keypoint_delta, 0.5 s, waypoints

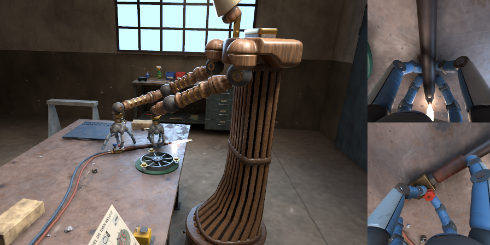R -455 755 1752, 0 100 0, 55 0 -84, 20, tips 0 -19 179, 116 0 177, 0 20 178, -124 0 174. L -193 801 1875, 2 100 1, -91 2 41, 35, tips 0 30 177, 24 -6 176, 5 -25 176, -27 5 175. Base. Camera 1571, 1 31 95, 100 -3 0

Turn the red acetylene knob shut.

R500498500529501491472500509t500510495i499500500m498487494r504500502 L500498500514500493487501506t503476486i471524480m477529480r523477486 B500500500
